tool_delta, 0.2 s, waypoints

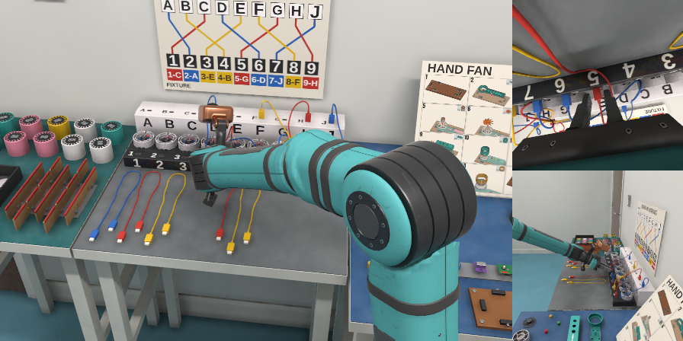R -62 756 1082, 12 48 87, -99 0 13, 24. Base. Camera 1607, 0 59 81, 100 0 0

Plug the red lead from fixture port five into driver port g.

R503500490500505500500 B500500500
